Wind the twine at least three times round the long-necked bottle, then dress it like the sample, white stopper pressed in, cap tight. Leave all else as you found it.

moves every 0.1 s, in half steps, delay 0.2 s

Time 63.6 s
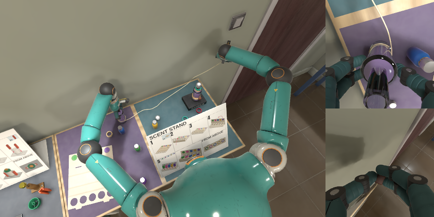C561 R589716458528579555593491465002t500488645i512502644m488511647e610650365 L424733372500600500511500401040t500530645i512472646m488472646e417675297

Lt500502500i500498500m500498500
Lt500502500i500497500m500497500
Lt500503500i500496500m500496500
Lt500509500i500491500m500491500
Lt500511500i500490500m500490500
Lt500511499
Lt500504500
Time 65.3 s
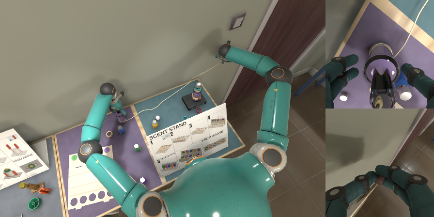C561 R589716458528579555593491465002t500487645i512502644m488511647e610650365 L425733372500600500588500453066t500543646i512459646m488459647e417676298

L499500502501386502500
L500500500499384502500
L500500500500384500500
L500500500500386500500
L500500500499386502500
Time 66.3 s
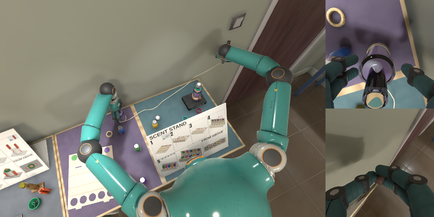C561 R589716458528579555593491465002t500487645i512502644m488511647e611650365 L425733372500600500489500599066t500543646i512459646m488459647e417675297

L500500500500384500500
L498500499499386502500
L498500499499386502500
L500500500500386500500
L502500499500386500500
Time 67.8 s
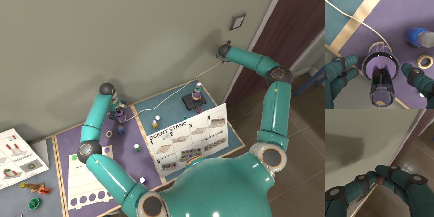C561 R589716458528579555593491465002t500487645i512502644m488511647e611650365 L424733372500600500457500410066t500543646i512459646m488459647e417676297

L504498495t500495500i500505500m500505500
L504500495t500495500i500505500m500505500
Lt500495500i500505500m500505500
Lt500495500i500505500m500505500
Lt500495500i500505500m500505500
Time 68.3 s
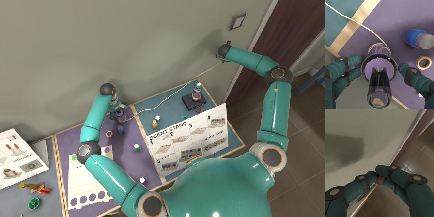C561 R589716458528579555593491465002t500487645i512502644m488511647e611650365 L425732371500600500456500410055t500537646i512465647m488464647e416676297

Lt500495500i500505500m500505500
Lt500498500i500505500m500505500
R500500500498500499500 L500502500500506500500i500501500m500501500
R496500499 L500502500500530500500t500492498i500505499m500505499
R491500495i500500499 L500500500500558500500t500486496i500509497m500510497
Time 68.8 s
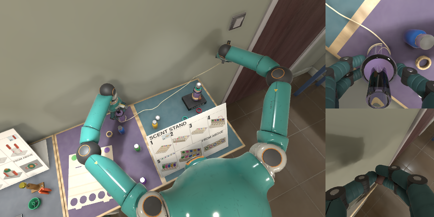C561 R589716458528579555593491465002t500487645i512502644m488511647e611650365 L425732371500600500456500410044t500532646i512471647m488470647e416676296

R486500492498498499500 L500500500500584500500t500482495i500512497m500513497
R482498490498496501500 L500498500500604500500i500512497m500513497
R478498489496496501500e490490499 L498498499500612500500i500513497m500514497
R478498489 L498500499500614500500
R476498489496498499500 L500500500500616500500
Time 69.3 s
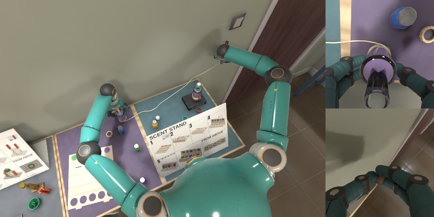C561 R586716457528580554594490467002t500487645i512502643m488511647e610649365 L425733371500600500412500452040t500529645i512472646m488471647e416676296

R476502489496496499500 L502498501500616500500
R476500489496496499500 L500498500500614500500
R476498489i500500501 L498498501500614500500
R474498488498498501500 L500500500500614500500
R476498489496496501500 L502498501500614500500
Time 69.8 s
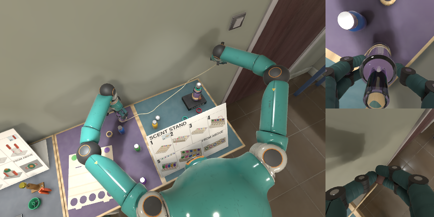C561 R580716454527581552595488470002t500487645i512502643m488511647e607648365 L425733371501600500416500555040t500529645i512472646m488471647e416676296

R478498489496496499500 L500498500500616500500
R476498489496496499500 L500498500500616500500
R474500488 L500498500500614500500
R476500489496498499500 L500500500500614500500
R476498489496496499500 L500500500501614498500
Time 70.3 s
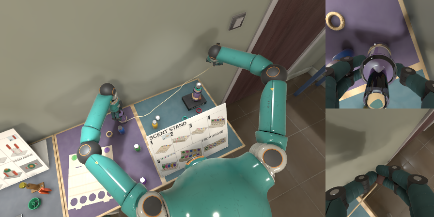C561 R572715450525583550596487474002t500487645i512502644m488511647e604647366 L425733371500600500520500598040t500529645i512472646m488471647e417676297

R476498489496496499500 L502498501501614498500
R476500489496498501500e484490499 L502498501501616498500
R476500489496498501500e485492500 L502500501501616498500e499494498
R477498487496496499500 L499498498501614498500
R476496489 L500498500501614498500
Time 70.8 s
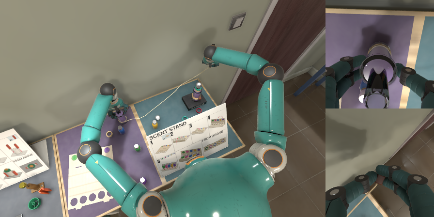C561 R566716447524585547596486476002t500487645i512502644m488511647e601646366 L425733371500600499596500528040t500529645i512472646m488471647e417676297

R476502489496498499500 L500502500500614500500
R476500489496498501500 L500498500500614500500
R480500490498496501500 L501500498501616498500
R482500490498496499500 L501500498501612498500
R485498494498498499500 L500500500499596498500
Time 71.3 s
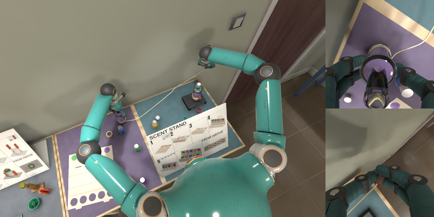C561 R559715444523586545597485480002t500487645i512502644m488511647e597646366 L425733371499600500570500428040t500529645i512472646m488471647e417675297

R488498497 L502500501498574499500
L502500501500542500500
hold
hold
R500500500
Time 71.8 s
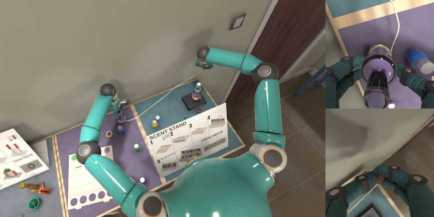C561 R556715443523586545597484481002t500487645i512502644m488511647e595646367 L425733371499600500510500401040t500529645i512472646m488471647e416675296

hold
hold
hold
hold
hold
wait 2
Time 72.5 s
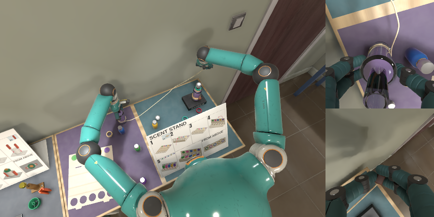C561 R556715443523586545597484481002t500487645i512502644m488511647e595646367 L425733371500600500510500401040t500529645i512472646m488471647e416675296

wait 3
Lt500486496
Lt500493499i500506499m500506499
Lt500501500i500499500m500499500
Lt500502500i500498500m500498500
Lt500502500i500497500m500497500
Lt500503500i500496500m500496500
Lt500508500i500492500m500492500
Lt500512500i500490500m500491500
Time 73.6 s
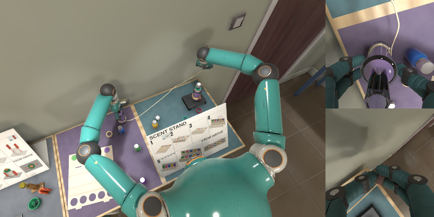C561 R556715443523586545597484481002t500487645i512502644m488511647e595646367 L425733371500600500510500401045t500532645i512470646m488469647e416675296

Lt500511500
Lt500504500
hold
L500500500500482500500t500498500
L500500500500454500500
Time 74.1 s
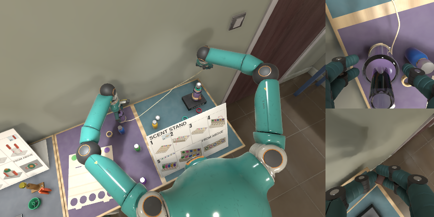C561 R556715443523586545597484481002t500487645i512502644m488511647e595646367 L425733371500600500510500401067t500544646i512460646m488460647e416675296

L500500500500426500500
L500500500500402500500
L502500501500390500500
L502500501500386500500
L500500500499386502500
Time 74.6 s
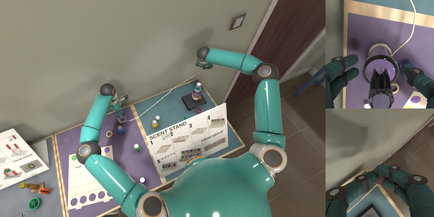C561 R556715443523586545597484481002t500487645i512502644m488511647e595646367 L425733371500600500559500419066t500542646i512459646m488459647e416675297

L500500500499386502500
L500500500500386500500
L500500500500386500500
L498500501500386500500
L499500502499386502500
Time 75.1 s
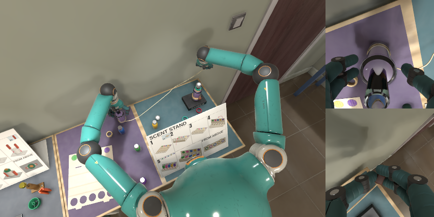C561 R556715443523586545597484481002t500487645i512502644m488511647e595646367 L425733371500600500599500514066t500542646i512459646m488459647e417676297

L500500500499386502500e500492500
L500498500501386502500
L498498499502386501500
L498500499500386500500
L500502500500386500500
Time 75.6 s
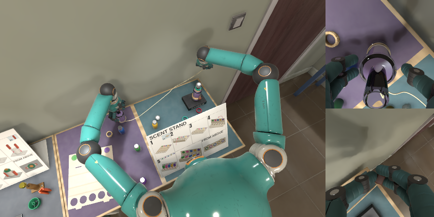C561 R556715443523586545597484481002t500487645i512502644m488511647e595646367 L425733371500600500545500590066t500542646i512459646m488459647e417675297

L502500501500386500500
L500500500500386500500
L498500499499386502500
L498500499499386502500
Ri500499499 L500500500500386500500
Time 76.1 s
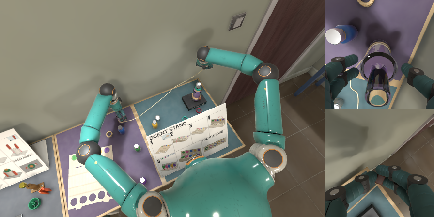C561 R556715443523586545597484481002t500487645i512502644m488511647e595646367 L425732371500600500434500575066t500542646i512459646m488459647e416675296

L501500498500386500500
L501500498500386500500
L500500500499386502500
L500500500499386502500
L500500500500398500500
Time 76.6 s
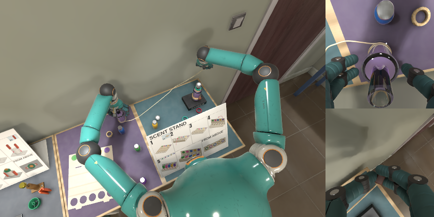C561 R556715443523586545597484481002t500487645i512502644m488511647e595646367 L425733371500600500403500477066t500542646i512459646m488459647e416675296

L500500500502416501500
L500500500500446500500
L500500500500478500500
hold
hold
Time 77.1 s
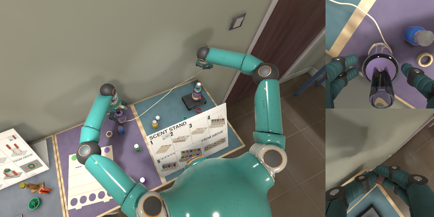C561 R556715443523586545597484481002t500487645i512502644m488511647e595646367 L425733371500600500452500412066t500542646i512459646m488459647e416676297

L501498498t500495500i500505500m500505500
L501498496
L501498496t500495500i500505500m500505500
Lt500495500i500505500m500505500
L501500498t500495500i500505500m500505500
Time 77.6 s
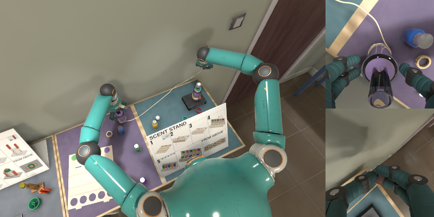C561 R556715443523586545597484481002t500487645i512502644m488511647e595646367 L425732371500600500454500411058t500538646i512463646m488463647e416675296

Lt500495500i500505500m500505500
L500502500t500495500i500505500m500506500
Lt500495500i500505500m500506500
Lt500500499i500505500m500502500
L500500500500504500500t500501500i500501500m500500499
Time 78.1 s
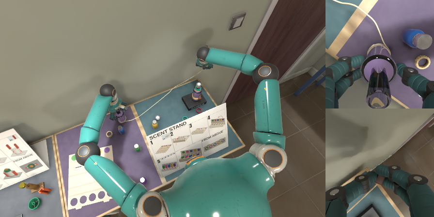C561 R556715443523586545597484481002t500487645i512502644m488511647e595646367 L425732370500600500454500411046t500532646i512470647m488469647e416675296

R497500497 L500500500500528500500t500493498i500504499m500506498
R491500495498498499500 L500500500500558500500t500485497i500508498m500510498
R485498494 L500500500500586500500t500481495i500512497m500514497
R482498490498498499500 L500500500500604500500
R478498489498496499500 L498500499498612499500i500513497m500515497
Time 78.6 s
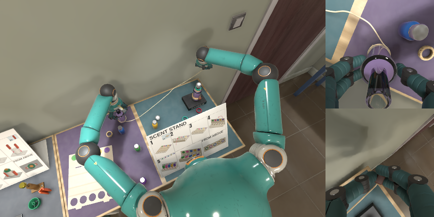C561 R555715442522587544597484482002t500487645i512502644m488511647e595646367 L425733370500600500429500429042t500530645i512472646m488470646e416676296

R474500488498496501500i500500501 L498500499498614499500
R474500488498496501500e487490496 L500500500500616500500t500485496
R477500487e486492498 L500500500500616500500e500494500
R475498486500496500500 L500500500500614500500
R474498488499496502500 L499500502500614500500
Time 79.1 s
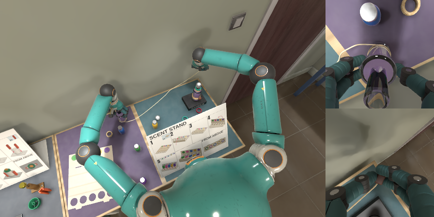C561 R549715439521588543598484485002t500487645i512502644m488511647e592645367 L425733371500600500401500517040t500529645i512472646m488471646e416676296

R476500489498496501500 L502500501500616500500
R476500489498496499500 L500500500500614500500
R474498488498496499500 L500500500500614500500
R472498488 L500500500500614500500
R474498488498496501500 L500500500502616501500
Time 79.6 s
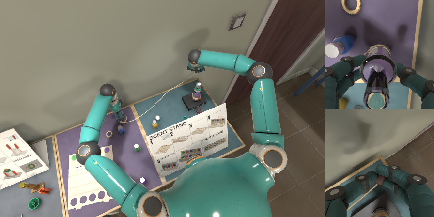C561 R542714436519588543598484489002t500487645i512502645m488511647e589645367 L425733370501600500479500598040t500529645i512472646m488471647e416675296

R476500489 L500500500502616499500
R476500489498496499500 L500498500501614498500
R474500488498496499500 L499500502500614500500
R474500488498496501500 L501500502501614498500
R476500489i500499499e482494497 L502500501501614498500
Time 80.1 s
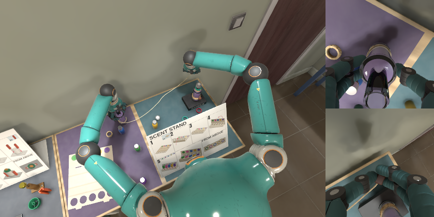C561 R534714432517589542599484493002t500487645i512502645m488511647e585645367 L425733370500600499577500564040t500529645i512472646m488471647e416675296

R476500489498496499500 L500500500501616498500
R474498488 L501500498501616498500
R474500488498496501500 L501500498501614498500
R476500489 L500500500501614498500
R478498489499496502500 L500500500500614500500
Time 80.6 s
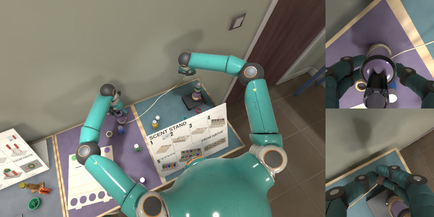C561 R527714429515590541599485496002t500487645i512502644m488511647e580644366 L425733370500600500593500462040t500529645i512472646m488471647e416675296

R480498490 L500500500500612500500
R486498492498498499500 L500500500499596498500
R489500495 L500500500499574498500
L500500500498542499500
L501500498
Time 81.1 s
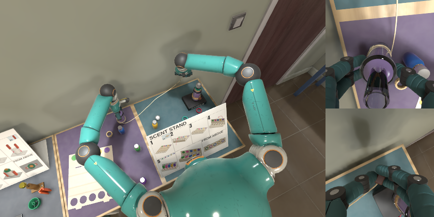C561 R522714426514590540599485499002t500487645i512502644m488511647e577645366 L425733370500600500520500402040t500529645i512472646m488471647e416676296

L502500499500502500500
hold
hold
hold
hold
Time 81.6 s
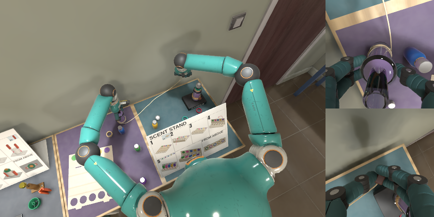C561 R522714426514591540599485499002t500487645i512502644m488511647e576645366 L425733370500600500508500400040t500529645i512472646m488471647e416676296

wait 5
Lt500486497m500514497
Lt500493499i500506499m500507499
Lt500501500i500499500m500499500
Lt500501500i500498500m500498500
Lt500502500i500497500m500497500
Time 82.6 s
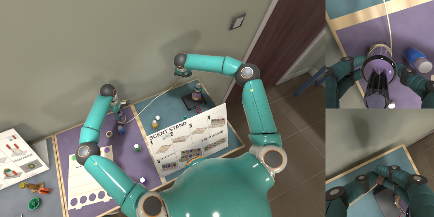C561 R522714426514591540599485499002t500487645i512502644m488511647e576645366 L425733370500600500508500400041t500530645i512472646m488471647e416676296

Lt500503500i500496500m500496500
Lt500508500i500491500m500492500
Lt500512500i500490500m500491500
Lt500511500
Lt500505500
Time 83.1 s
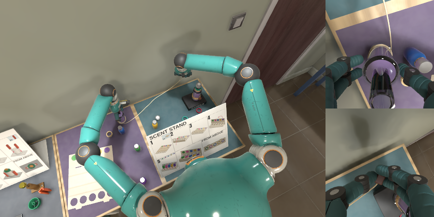C561 R522714426514591540599485499002t500487645i512502644m488511647e576645366 L425733370500600500508500400055t500537646i512465647m488464647e416676296

Lt500499500i500498500
L500500500500482500500t500498500
L500500500500454500500
L500500500500424500500
L500500500500402500500
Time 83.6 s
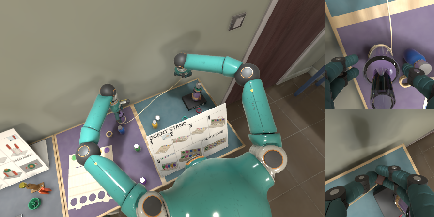C561 R522714426514591540599485499002t500487645i512502644m488511647e576645366 L425733370500600500518500402066t500543646i512460647m488459647e416676296

L500500500500390500500
L500500500499386502500e501492502
L499500502499386502500
L499498502500386500500
L502500501500386500500
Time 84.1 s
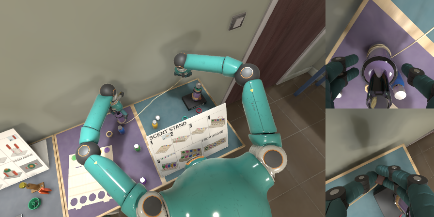C561 R522714426514591540599485499002t500487645i512502644m488511647e576645366 L425733370500600500586500449066t500543646i512459647m488459647e416675296

L500502500500386500500
L500500500501386502500
L500500500499386502500
L500500500500386500500
L499500502500386500500
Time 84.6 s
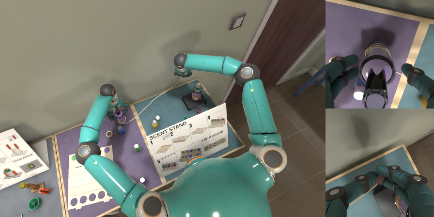C561 R522714426514591540599485499002t500487645i512502644m488511647e576645366 L425733370500600500579500561066t500543646i512459647m488459647e416675296

L499500502499386502500
L500500500499386502500
L499500498502386501500
L498500499502386501500
L500500500500386500500
